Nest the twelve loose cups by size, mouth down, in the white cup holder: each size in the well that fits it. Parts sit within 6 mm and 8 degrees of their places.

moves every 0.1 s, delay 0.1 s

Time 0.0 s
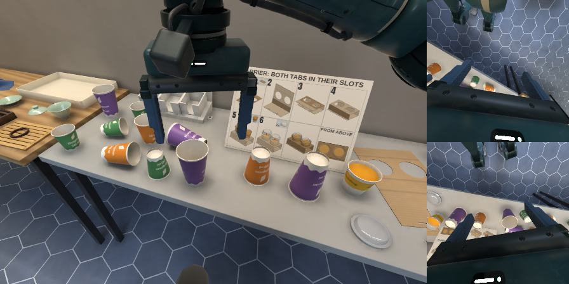C540 R495546311500600501400500492110e567514312 L431530277499600500400499492110e382491221 E495540

hold
E490498
E466494
E432487
E400482
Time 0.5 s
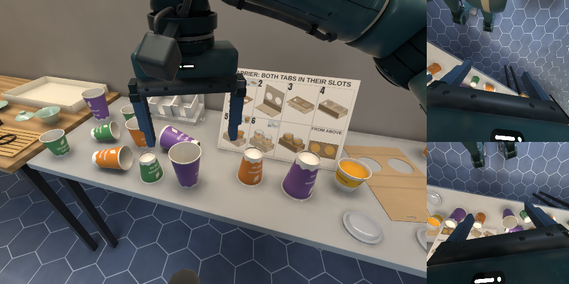C539 R489546311499600500401500485110e561514316 L427530272499600500401499485110e383491213 E491539

E380478
E377477
E392480
E423486
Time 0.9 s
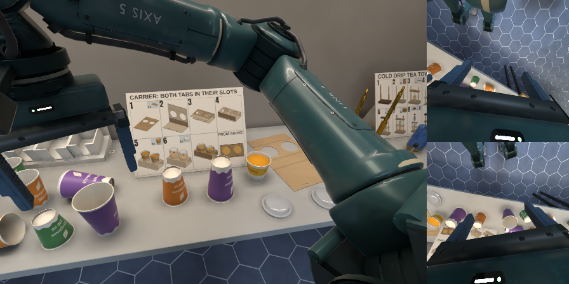C534 R452548295499600500420500441110e513516334 L416532232500600500420499440110e405493159 E463534

hold
hold
hold
hold
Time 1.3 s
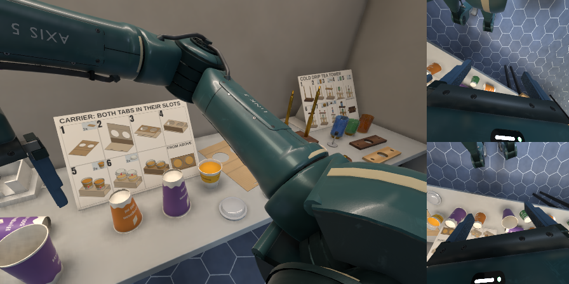C532 R440549284499600500433500426110e491517334 L417533215500600500434499425110e421494141 E451532

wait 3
R500498500 L500498500
R500491500e500491500 L500491500e500491500
R500483500e500482500 L500483500e500482500
R500476500e500477500 L500477500e500477500
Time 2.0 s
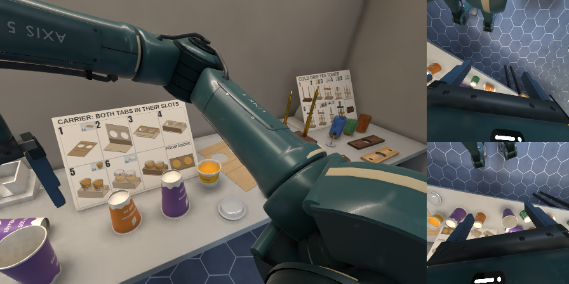C532 R440549284499600500433500425110e491517334 L417532215500600500434500425110e421494141 E451532

R500475500e500477499 L500475500e501477501
R500475500e500477499 L500475500e501478501
R500480500e500480500 L500480500e500480500
R500488500e500484502 L500488500e498483499
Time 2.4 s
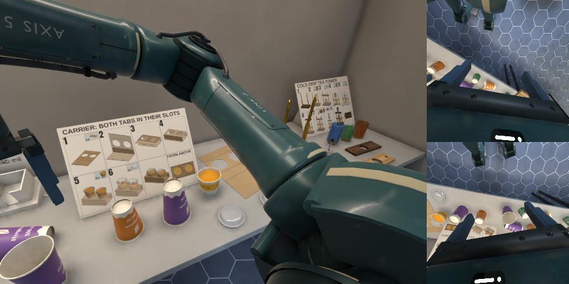C532 R440547284499600500433500425110e491516334 L417531215500600500434499425110e421493142 E451532

R500496500
hold
L500500500
hold
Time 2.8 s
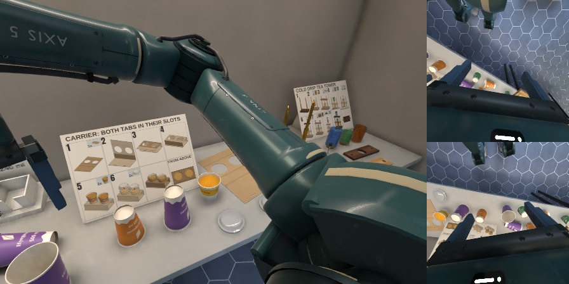C532 R440549284499600500433500425110e491517334 L417533215500600500434499425110e421494141 E451532

hold
hold
L499500499500498500500
L497500498501495500500
L494501496501491500500
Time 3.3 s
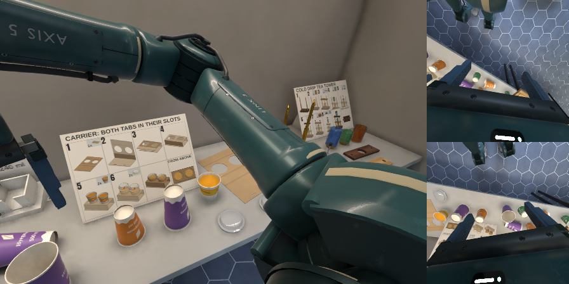C532 R440549284499600500433500425110e491517334 L417533215500600500434499425110e421494141 E451532

L492502495502487501500
L490503494502484501500
L488503492503480500500
L486504490503476500500
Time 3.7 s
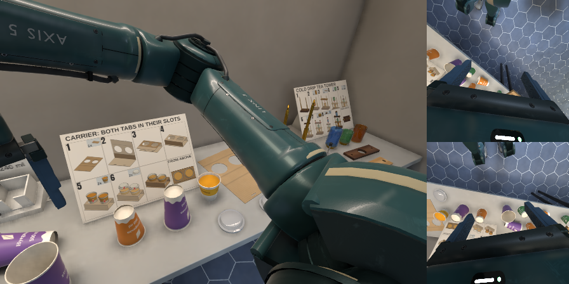C532 R440549284499600500433500425110e491517334 L414534213499600502449501414110e421496138 E451532

L484506489503473500500
L484508489504471499500
L484509489504469498500e497521488
L483511489504467498500e496522488
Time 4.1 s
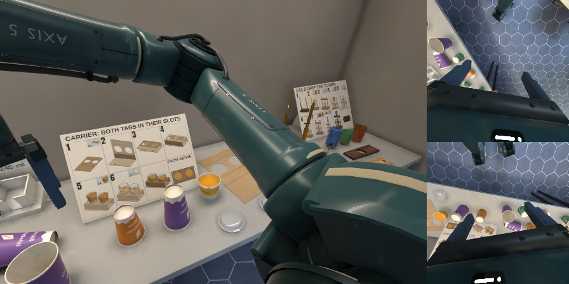C532 R440549284499600500433499425110e491517334 L407536208498600507485506401110e421503133 E451532

L482513489504465497500e496523489
L482515490504464496500e495524490
L483517491504463496500e495525492
L484518493503462495500e494524493
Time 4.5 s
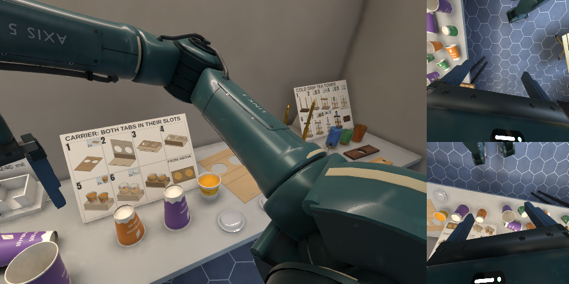C532 R440549284499600500433499425110e491517334 L400541204498599512536512407110e419513128 E451532

L485520495503462494500e492525496
L486521498502463494500e490525498
L487521501502464494500e488525501
L488521503501464494500e487523503
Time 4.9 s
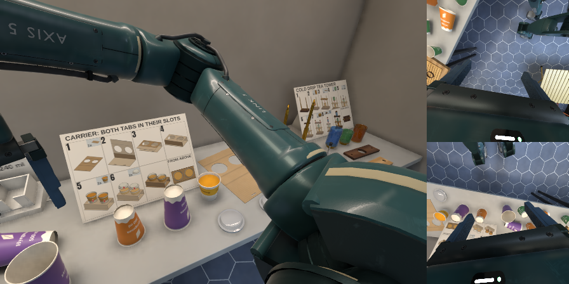C531 R440549284499600500433500425110e491517334 L393550201498599516580511441110e416523126 E451532

L489521506501465494500e486523505
L490520508501467495500e486521507
L491519510500468496500e485520508
L492518512500470496500e484517510
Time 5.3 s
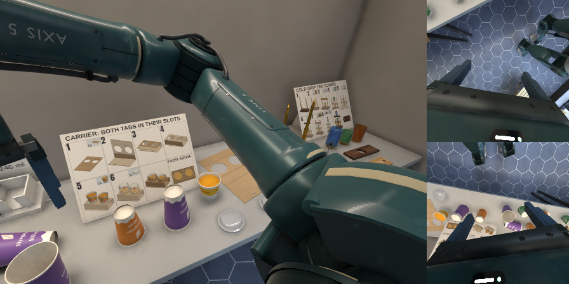C532 R440549284499600500433500425110e491517334 L389559204498599517599504488110e410533128 E451532

L493516513499471496500e485514512
L494514513499473497500e486512512
L495513513499475498500e487511512
L496512513499477499500e488509512
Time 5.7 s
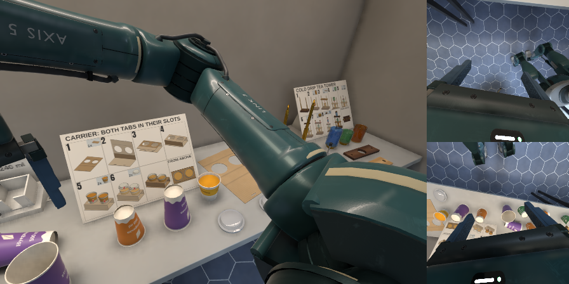C532 R440549284499600500433500425110e491517334 L386566209497599515595499530110e404540133 E451532

Re500499500 L497510512499479500500e489505511
L497508512499481500500e489504511
Re500500499 L497506511500484501500e491503510
L498506509500486501500e492502508
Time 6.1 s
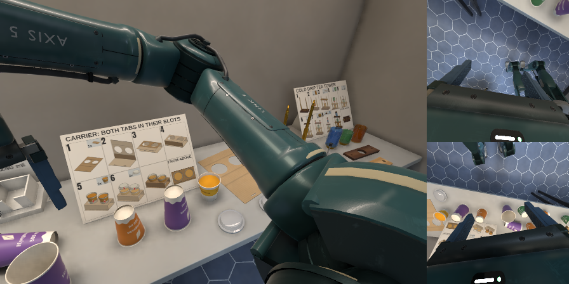C532 R440550284499600500433500425110e491517334 L384571215493599512579498561110e398543139 E451532

L498504507500488501500e493502507
L498503506500491501500e494500506
L499502505500493501500e495499505
L500501503e498499503
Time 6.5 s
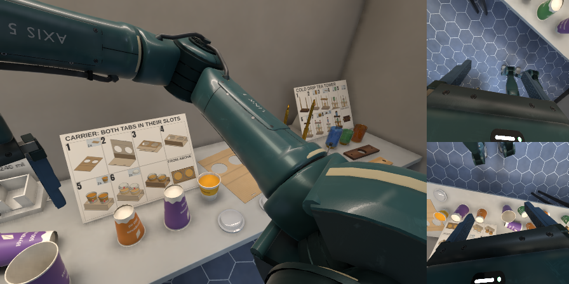C532 R440549284499600500433500425110e492517334 L383572218490599511569500572110e396543142 E451532

L500501501500498500500e499500501
Le500500501
hold
hold
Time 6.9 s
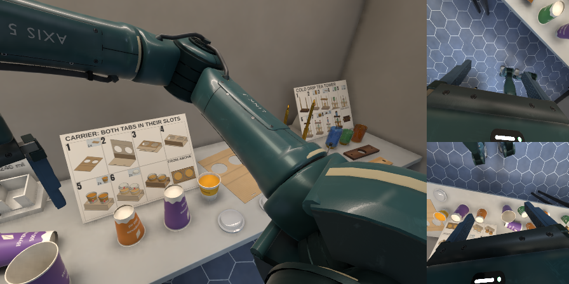C532 R440549284499600500433500425110e492517334 L383573218489599510566500575110e396543142 E451532

hold
R501501502500503500500
R501501506499507501500
R502501511498511501500e508507508
R504502516497516501500e511513512
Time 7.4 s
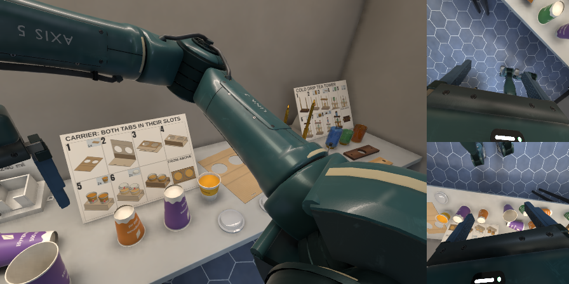C531 R440549286498600499429498430110e493517335 L383573218489599510566500575110e396543142 E451532

R506504520497521502500e516512514
R507505524497526502500e521512516
R509506527496530502500e524515517
R512507530495534501500e528518518
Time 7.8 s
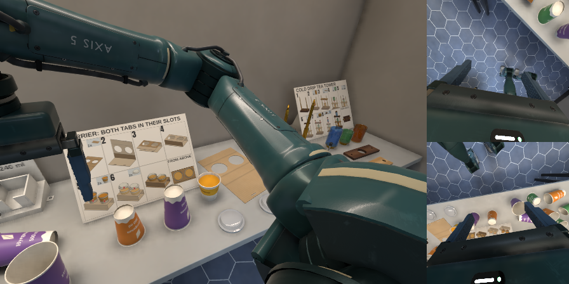C531 R443551295495600495410493458110e499522341 L383573218489599510566500575110e396543142 E451532

R515509533495538501500e532518517
R517510535495541501500e536519516
R520512536495543501500e539519514
R523513536494545500500e542520512
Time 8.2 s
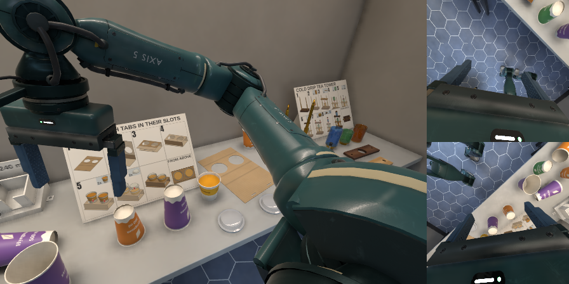C532 R449555309489599492401490514110e513529348 L383572218489599510566500575110e396543142 E451532

R526514536494547499500e544519509
R529515535495548498500e544516505 L500500500
R531515533496548498500e545515502 Le500499500
R533515531496547498500e545514499
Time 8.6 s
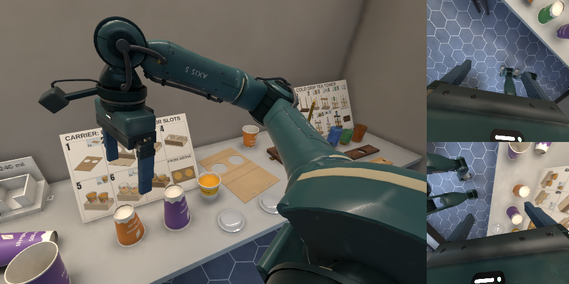C532 R463562326484599493440496580110e536539352 L383572218489599510566500575110e396543142 E451532

R534514529497546499500e545511496
R534514526497545498500e543508494
R534512522498542498500e540505492
R533511519499539498500e537504489 Le500500501
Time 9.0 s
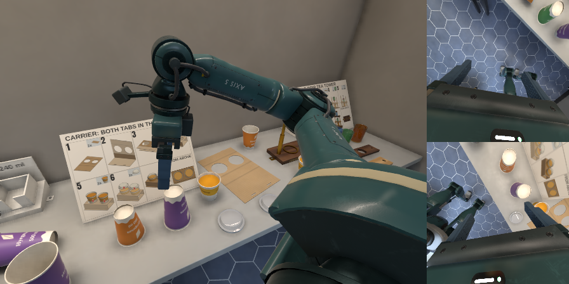C532 R476567336483599499495500600110e551542350 L383572218489599510566500575110e396543142 E451532

R531510516499536499500e533502488
R528508514500532499500e529500488
R525506511500528499500e525499489
R521505509500523499500e520499491
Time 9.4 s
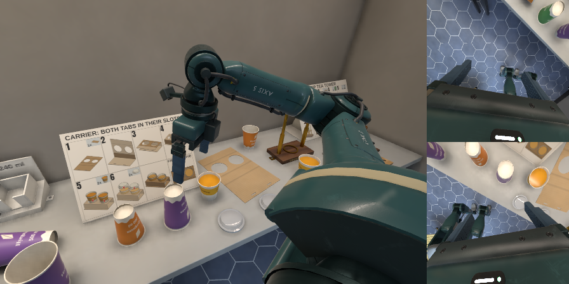C532 R489570343486599506544501590110e565543345 L383572218489599510566500575110e396543142 E451532

R517504507501518499500e515499493
R513503505501513499500
R508501502500508499500
R503500501500504500500
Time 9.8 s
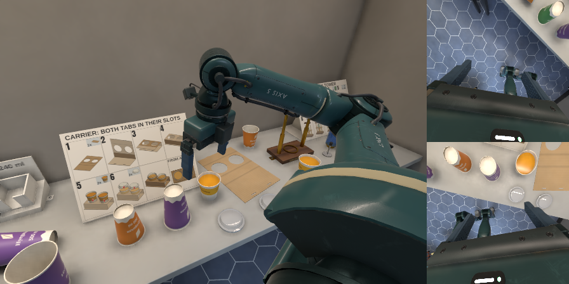C532 R495572346488599510565500576110e573542342 L383572218489599510566500575110e396543143 E451532

R501500500
hold
R500500500
hold
B505499495
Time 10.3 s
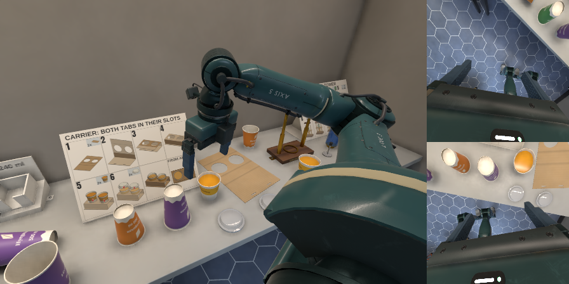C532 R496572346488599510567500575110e573542341 L383572218489599510566500575110e395543143 E451532

B515495483
B528490467
B541485452
B551482441
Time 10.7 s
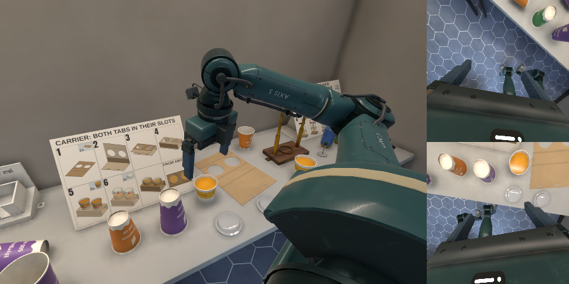C531 R496572346488599510566500575110e573542342 L383572219489599511566499575110e395543143 E451532

B556479435
B558478432
B557478433
B552481438
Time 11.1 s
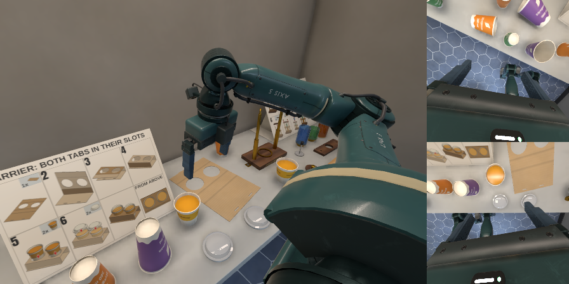C531 R496572346489599510566500575110e574542341 L383572218489599510566500575110e396543143 E451532

B545484448
B534488460
B521492475
hold
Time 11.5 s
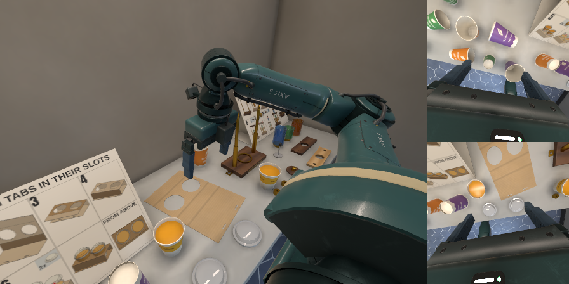C532 R496572346489599510566500575110e574542341 L383572218489599510566500575110e395543143 E451532

hold
hold
hold
hold
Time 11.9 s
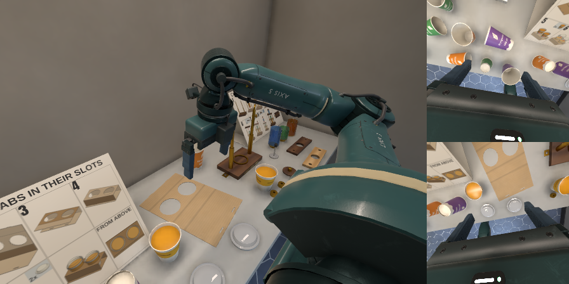C531 R496572346488599510566500575110e573542342 L383572218489599510566500575110e395543143 E451532

hold
hold
E503501
E520506
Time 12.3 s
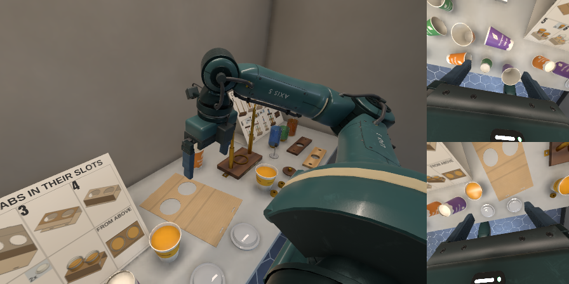C532 R496572346489599510566500575110e573542341 L383572218489599510566500575110e396543143 E451532

E550516
E585528
E612537
E623541
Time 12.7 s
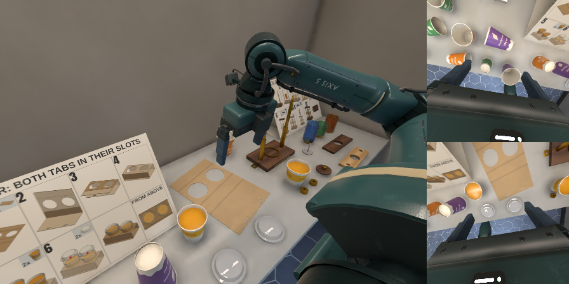C537 R530570343492599513585500553110e603540316 L385570253492599513585500553110e375541177 E468537

E616539
E591531
E556519
hold
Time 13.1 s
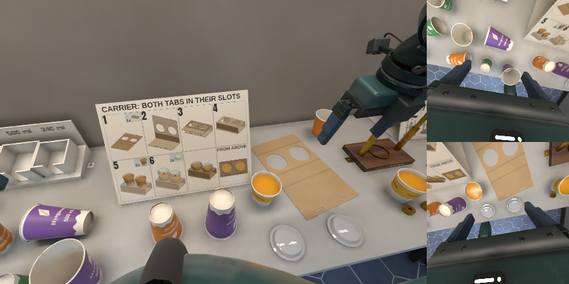C545 R574567322498599515599500513110e630537268 L405567300498599515599500513110e365538234 E492545

hold
hold
hold
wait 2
R507502510502502500497 L498504496500505500497
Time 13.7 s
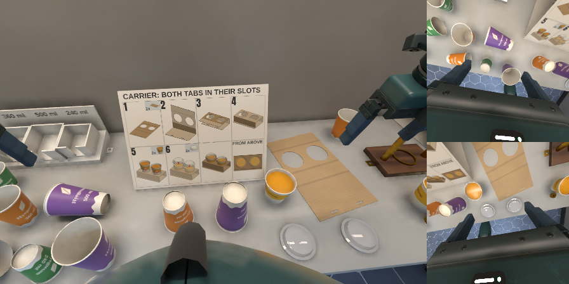C546 R577567319498599515600500509110e631537263 L408567303499599515600500510110e365538239 E494546

R514504522503505500496 L495509491501510500500
R520510532504507499500 L493516488501515500497
R523515538506508499497 L493523487501518499500
R526519541507508499500 L493528486501519499497
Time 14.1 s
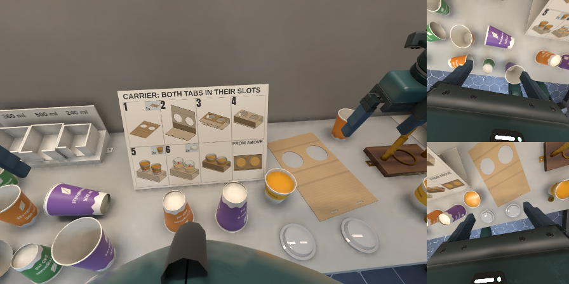C546 R582569327500598519600499503106e630538264 L406570300501599516600500496104e365537232 E494546

R527520542507508499497 L492530484501520500500
R527522543507509499500 L491531484501520500497
R527522543507509499497 L492532484501519499500
R527522543507509499500 L492532485502519499497
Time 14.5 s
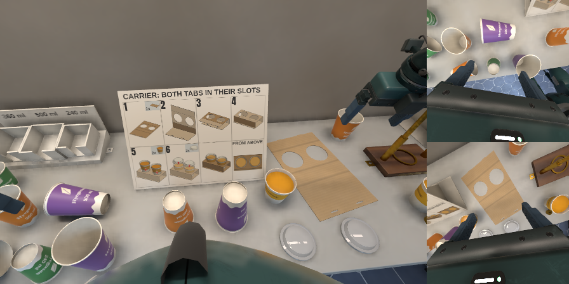C546 R594577345504596527600498491100e630540267 L403583293506599516595499468098e366533218 E494546

R527522543507508499500 L492532485502520500500
R527523542507508499500 L493532485501520500497
R527524542507509499500 L493532486501519500500
R526524542507509499500 L494529488501519500497e502500494
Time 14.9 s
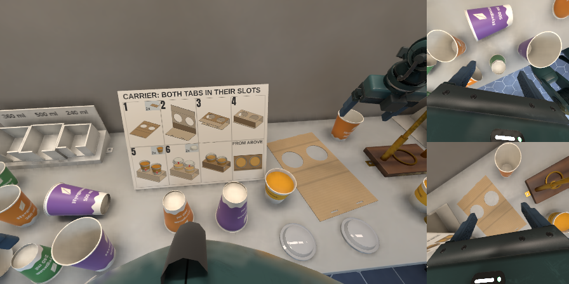C546 R605587362509593535598498479097e627544273 L400597287512598515581499442092e368529209 E494546

R526524542507509498505e487509522 L495526489501519499500
R526523541507509498500 L497521493501516499497
R524522538507509499497 L498516495501511500500
R518520529506507499500 L499509498500506500497
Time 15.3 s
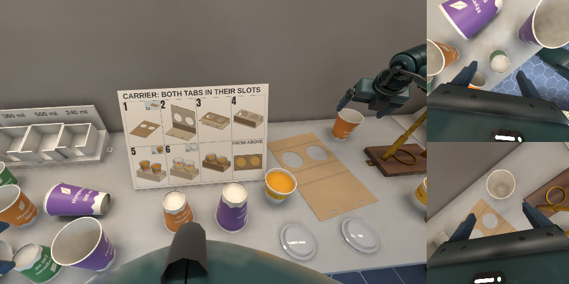C546 R617597379516590541594499466102e621548283 L398608282516598513563500423086e369528208 E494546

R513515521504505499500 L500504499500503500500
R507508513503503499500 L500502500500501500497
R503504506
R501501502 L500500500500500500497
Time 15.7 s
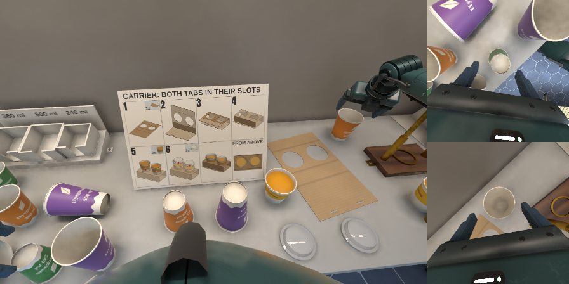C546 R623604389521587545591500459098e616552289 L397611282517598512558500419080e368529208 E494546

hold
L500499500500500500497
R500500500
L500500500500500500497
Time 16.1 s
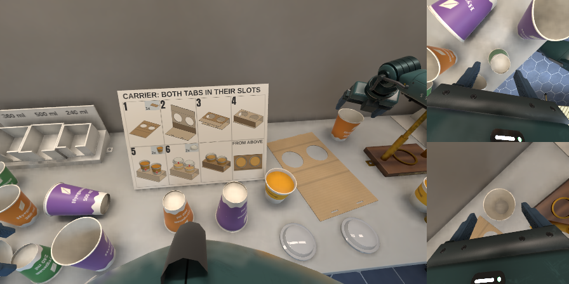C546 R623604389521587545591500459098e616552289 L397611282517598512558500419074e368529208 E494546

hold
L500500499500500500497
hold
L500500500500500500497
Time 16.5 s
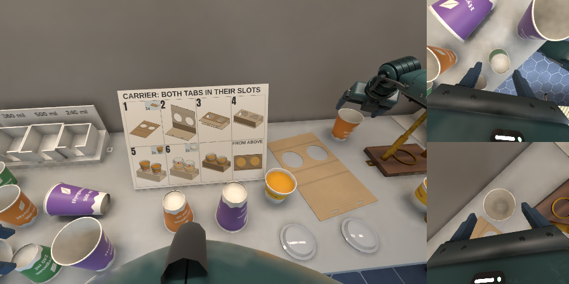C546 R623604389521587545591500459098e616552289 L397611282517598512558500419068e368528208 E494546

L500501500
hold
hold
L503508498500500500497
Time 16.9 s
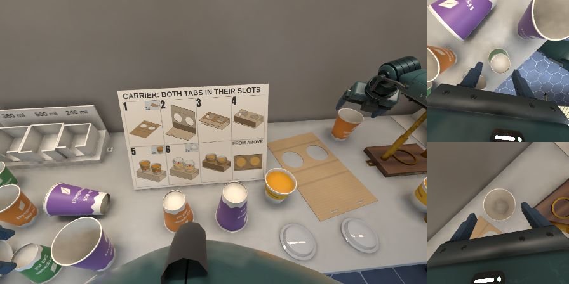C546 R623604389521587545591500459098e616552289 L397611281517598512558500419065e368528208 E494546

L505517497
L505519499500500500497
L504517501
L503515502500500500497
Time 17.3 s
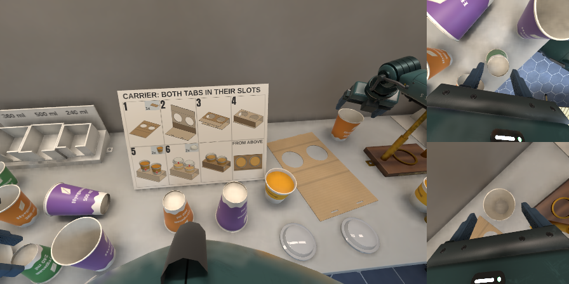C546 R623604389521587545591500459098e616552289 L399616281517598512558500419059e368529210 E494546

L502513501
L501508501500500500497
hold
L500500500500500500497
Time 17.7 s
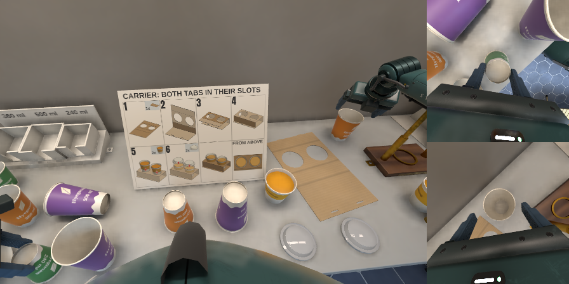C546 R623604389521587545591500459098e616552289 L400621281517598512558500419053e367531214 E494546

hold
hold
L500500500500500500496
L500500500500500500509
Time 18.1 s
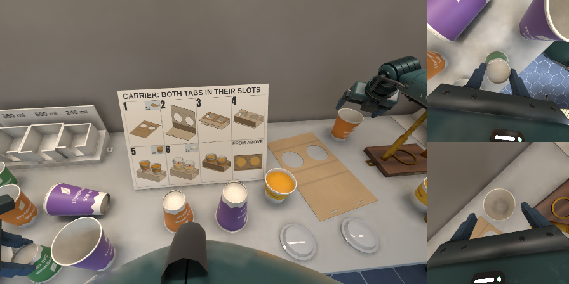C546 R623604389521587545591500459098e616552289 L400621281517598512558500419051e367531214 E494546

L500500500500500500497
L500500500500500500496
L500500500500500500509
L500500500500500500497
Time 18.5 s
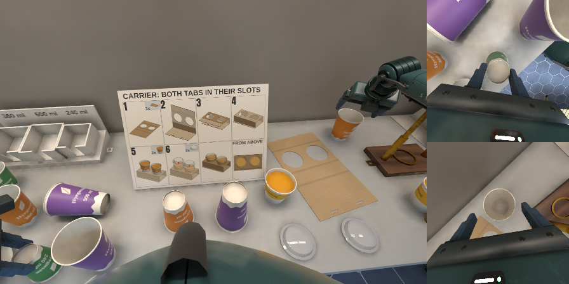C546 R623604389521587545591500459098e616552289 L400621281517598512558500419049e367531214 E494546

hold
hold
L500500500500500500496
L500500500500500500509
L500500500500500500497
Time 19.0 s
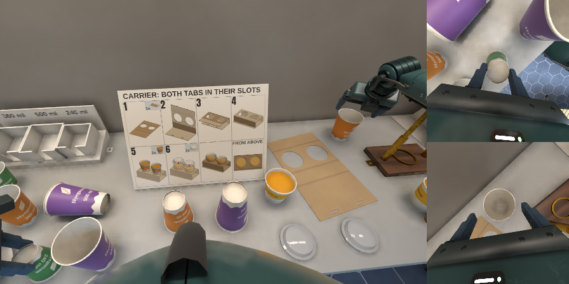C546 R623604389521587545591500459098e616552289 L400621281517598512558500419047e367531214 E494546

L500500500500500500496
L500500500500500500509
hold
L500500500500500500497
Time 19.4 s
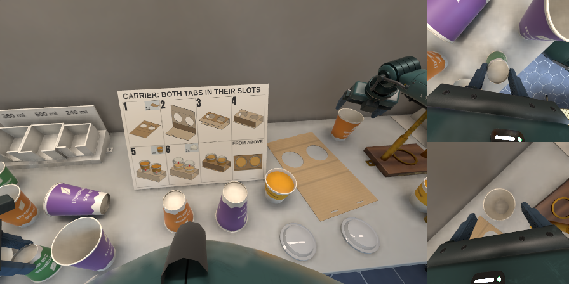C546 R623604389521587545591500459098e616552289 L400621281517598512558500419047e367531214 E494546

hold
hold
L500497500500500500509
L499491500500499500500
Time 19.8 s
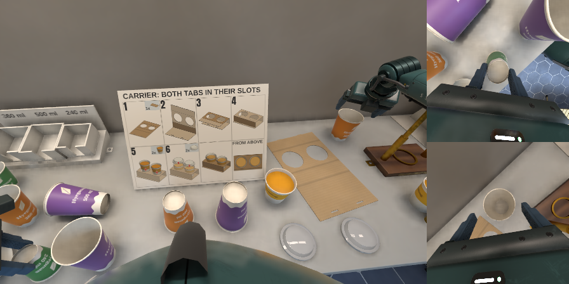C546 R623604389521587545591500459098e616552289 L400621281517598512558500419046e367531214 E494546

L499481502501498500497
L499472506501496500509
L498466515502492499500
L496464527503488499500
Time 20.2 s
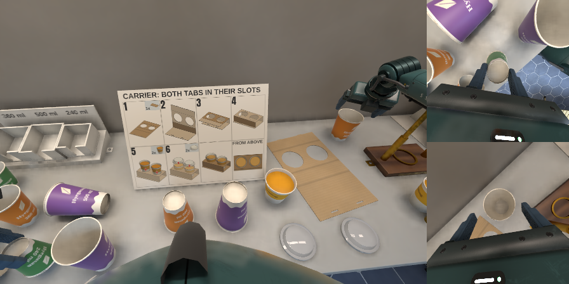C546 R623604389521587545591500459098e616552289 L399612283517598514562501421045e368529211 E494546

L494465537503485498500
L494468543503484498500
L493473546504484498500
L492476548504484499500
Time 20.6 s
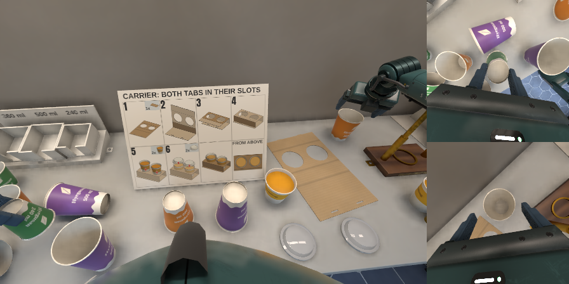C546 R623604389521587545591500459098e616552289 L397598299515596522578502437046e366532215 E494546

L491479549504484499500
L491481550504484499500
L491484551504484498500
L491486552504484498500e502510541
